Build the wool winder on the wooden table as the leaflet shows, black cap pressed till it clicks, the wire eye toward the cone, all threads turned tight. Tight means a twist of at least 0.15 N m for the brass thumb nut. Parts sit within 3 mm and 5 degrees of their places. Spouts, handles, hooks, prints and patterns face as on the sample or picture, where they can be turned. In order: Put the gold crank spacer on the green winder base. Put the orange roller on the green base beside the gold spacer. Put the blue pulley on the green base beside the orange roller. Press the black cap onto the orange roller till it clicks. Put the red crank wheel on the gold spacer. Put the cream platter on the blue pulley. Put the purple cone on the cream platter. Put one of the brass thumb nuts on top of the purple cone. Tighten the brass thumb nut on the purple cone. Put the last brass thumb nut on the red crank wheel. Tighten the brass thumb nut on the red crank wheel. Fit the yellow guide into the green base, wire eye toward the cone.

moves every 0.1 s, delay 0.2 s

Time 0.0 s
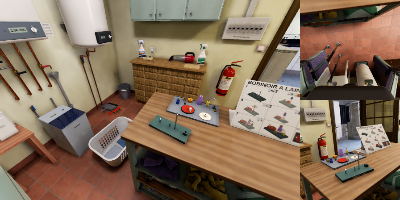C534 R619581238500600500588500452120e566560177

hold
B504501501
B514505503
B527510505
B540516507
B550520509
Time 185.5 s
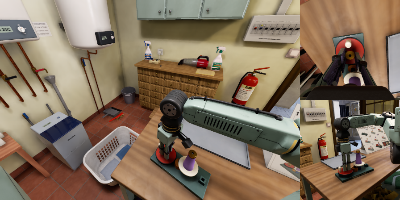C534 R520614321500600500581500559025e593554267

R501500501500467500500
R501501502500443500500
R501501502500439500500e505530512
R501500501500437500500
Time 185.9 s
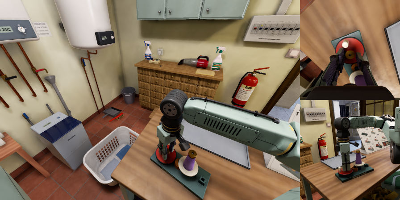C534 R521614321500600500574500568033e595562270

R501500502500438500500e501512505
R500501502500439499500e499501503
R500500502500447499486e498491500
R499499500500489500500e498483494
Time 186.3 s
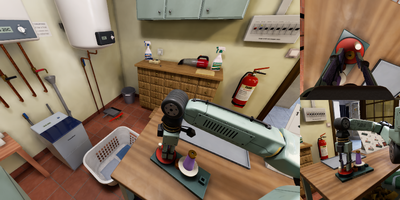C534 R521615321500600500503500600033e596569272

R500500499500534500500
R500500498500556500500e496471487
R500500498500561500500
R499500498500561500492e495478491
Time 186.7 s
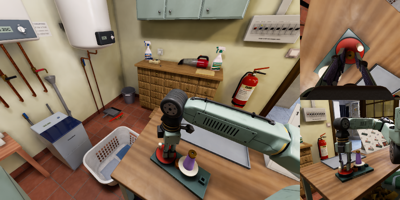C534 R521614321500600500505500600027e595563271

R499500498500561500500e497487494
R498500498500561500500e499495498
R498500499500558500500e499496499
R499500499500537500500
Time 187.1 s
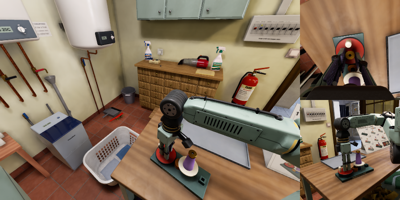C534 R520614321500600500581500559026e593554267

R499500499500515500500
hold
hold
R501500500500475500510
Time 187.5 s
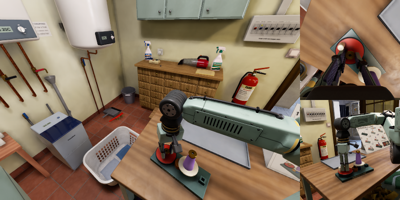C534 R520614320500600500598500518026e592552266

R501500500500450500506e508527509
R502500501500438500500
R502500502500439500500e504529512
R501500502500438500500
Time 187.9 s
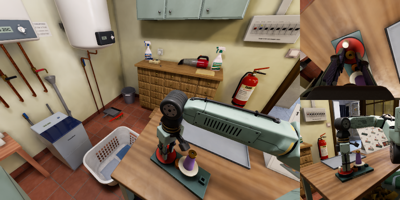C534 R520615320500600500580500560032e594558268

R500500502500438499500e501516509
R500500502500438499500e500508506
R500500502500447499487e499500503
R500500501500488500500e499489496
